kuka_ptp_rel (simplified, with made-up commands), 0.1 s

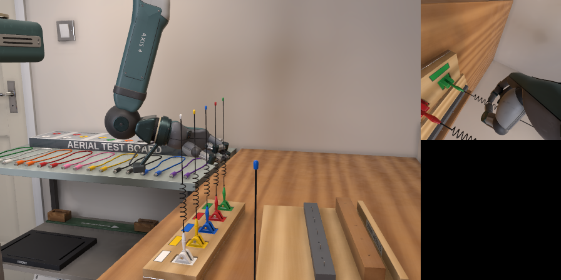R joints 60 77 120 -91 -76, 279 -441 132, -14 -92 -35, 99 -17 3, 0, tips 18 34 106, 19 55 109, 7 44 67. Torso joints 866. Base. Camera -522 -756 342, 90 40 -19, 40 -92 -1

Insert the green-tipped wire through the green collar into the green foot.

PTP_REL {A1 0.00, A2 0.26, A3 -0.21, A4 -0.06, A5 0.00}
